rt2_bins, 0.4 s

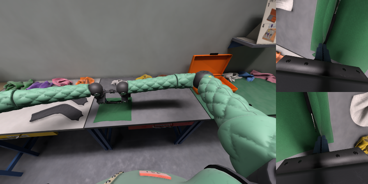R 670 53 841, 34 0 -94, 94 -1 34, 2. L 671 226 842, 34 0 -94, -94 0 -34, 2. Base. Head -5 44. Camera 145 -4 1440, 71 -6 -70, -9 -100 0

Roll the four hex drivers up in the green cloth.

0 126 128 126 127 142 128 255 127 128 126 129 141 128 255 128 128 128 128 128
